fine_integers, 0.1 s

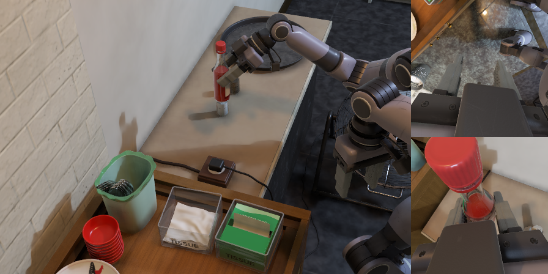R 398 -616 277, 80 -12 -58, -16 -99 -1, 46. L 375 -33 410, 0 0 -100, -100 8 0, 52. Camera 869 479 1194, -25 -67 -69, -92 40 -5
39768,-61566,27695,27287,-2190,13990,4574,37504,-3320,41019,-21307,23020,25,5235

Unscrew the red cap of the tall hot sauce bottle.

39532,-68845,26308,26034,-5039,13401,3645,37496,-3303,41026,-21306,23018,29,5235
